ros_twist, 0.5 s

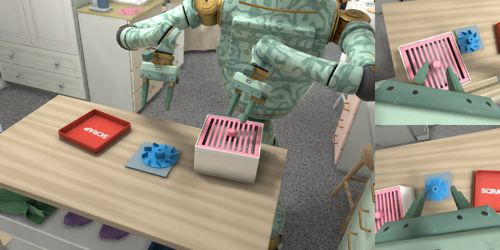R 464 -260 182, 50 4 -86, 8 -100 0, 64. L 402 -19 163, 46 -24 -86, -46 -89 0, 44. Base. Camera 1261 97 693, -79 -25 -56, -32 95 3

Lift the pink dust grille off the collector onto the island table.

right_twist: {linear: {x: 0.000, y: 0.000, z: 0.000}, angular: {x: 0.00, y: 0.00, z: 0.00}}
right_gripper: {position: 0.064}
left_twist: {linear: {x: 0.021, y: -0.010, z: -0.070}, angular: {x: 0.00, y: 0.00, z: 0.01}}
left_gripper: {position: 0.044}
cmd_vel: {linear: {x: 0.000, y: 0.000}, angular: {z: 0.000}}
